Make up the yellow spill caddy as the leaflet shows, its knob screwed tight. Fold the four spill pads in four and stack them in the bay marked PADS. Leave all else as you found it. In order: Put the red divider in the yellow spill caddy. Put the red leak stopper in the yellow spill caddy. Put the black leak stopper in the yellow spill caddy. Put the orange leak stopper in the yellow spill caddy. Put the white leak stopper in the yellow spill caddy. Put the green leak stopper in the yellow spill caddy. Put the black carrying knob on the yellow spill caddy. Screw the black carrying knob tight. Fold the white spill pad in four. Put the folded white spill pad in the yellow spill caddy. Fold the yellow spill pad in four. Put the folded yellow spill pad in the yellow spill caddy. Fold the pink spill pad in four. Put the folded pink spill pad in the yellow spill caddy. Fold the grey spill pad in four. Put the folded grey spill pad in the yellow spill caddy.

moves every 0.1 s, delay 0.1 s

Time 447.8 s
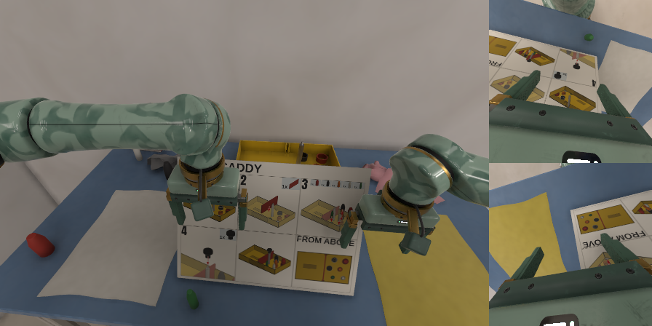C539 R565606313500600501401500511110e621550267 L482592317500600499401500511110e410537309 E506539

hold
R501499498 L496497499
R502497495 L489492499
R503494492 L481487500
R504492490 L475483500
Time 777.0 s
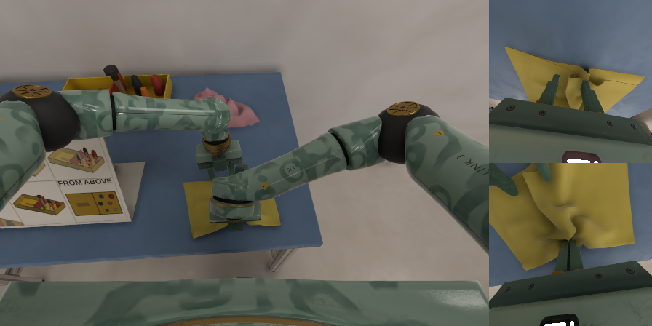C558 R492645301499599516600500505002e559565306 L484641326504596473599500516042e423558308 E500557

L504497510506500501500e505493503
L504499509506501501500
L503500505504500501500
L501499502502500500500
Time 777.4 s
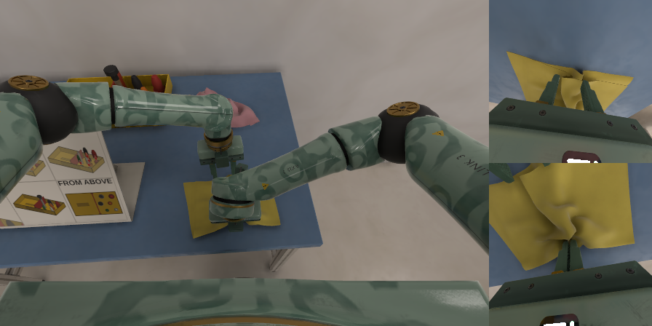C558 R492645301499599516600500505002e559566306 L485640329503598481599500515042e424556309 E500557

L500499500501500500500
hold
L500500500
L500500500501500500522
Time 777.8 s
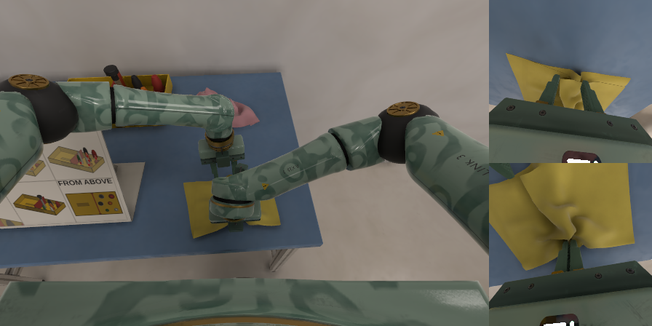C558 R492645301499599516600500505002e559566306 L485640330503598483599500516042e425556309 E500557

R500500499501500500500 L501500499
R500500499502500500500 L501500499502500501500
R500500500503500500500e496495502 L501500498504499501500
R500500500503500500500e495493503 L501501498505499501500
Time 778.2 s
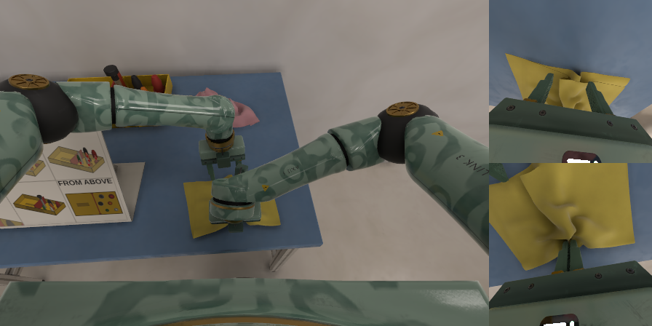C558 R492645301499599517600500505002e559566306 L485640330502599485599500516064e425556309 E500557

R500499499503500500500e495493503 L501501498505499501500
R500499500504500501500e496495502 L502502498504500500500
R500500500504500501500 L501504499503500500500
R500500499503500500500 L500507498
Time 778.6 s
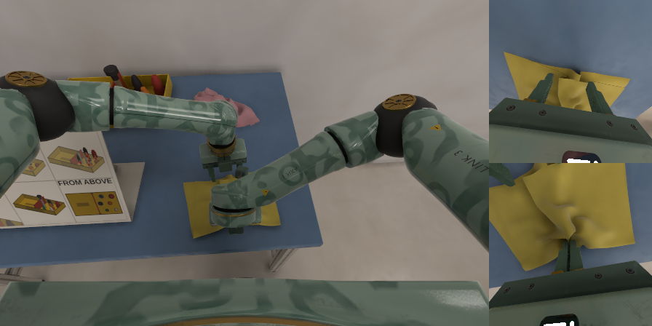C558 R492644301499597522600500505002e557563307 L486641329502600492599500517064e424555310 E500557

R500500499503500500500 L500508499
R500500500503500500500 L500508499
R500500500502500500500 L500506499
R500499500501500500500 L500503499
